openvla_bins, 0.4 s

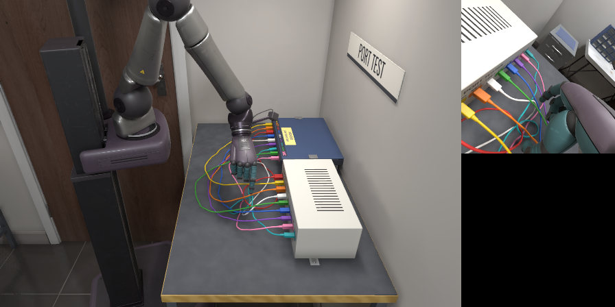R 55 81 1032, 1 85 53, 10 52 -85, 49, tips 15 6 121, 14 97 125, 6 43 75, -10 40 66, -21 39 60. Base. Camera 710, -1 -85 -52

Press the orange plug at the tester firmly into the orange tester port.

89 112 113 127 99 109 191 127 123 127 128 130 127 128 128 128 128 128 128 128 128 128 128 128 128
